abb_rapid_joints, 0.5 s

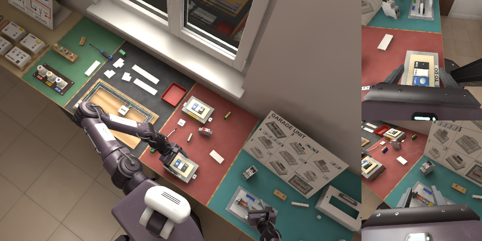R joints 57 87 -85 128 -25 -3 -113, 428 -190 163, 43 56 -71, 79 -62 0, 50. L joints 54 88 -101 125 -22 8 -144, 307 191 75, 17 -66 -73, -97 -24 0, 92. Torso joints 807. Base. Camera 72 -60 1508, 26 28 -92, 75 -67 1
T_ROB_R: MoveAbsJ [56.9,86.7,-84.7,127.9,-25.1,-3.0,-112.6], vmax, fine, tool0;
T_ROB_R: g_MoveTo 50.2;
T_ROB_L: MoveAbsJ [53.9,88.0,-101.4,125.0,-21.8,7.8,-143.6], vmax, fine, tool0;
T_ROB_L: g_MoveTo 91.9;
Set_torso [806.8];
Set_base [0.0,0.0,0.0];

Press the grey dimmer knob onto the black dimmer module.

T_ROB_R: MoveAbsJ [53.9,86.4,-84.3,118.0,-16.5,-10.2,-103.0], vmax, fine, tool0;
T_ROB_L: MoveAbsJ [59.5,91.5,-93.4,130.8,-25.9,4.6,-126.7], vmax, fine, tool0;
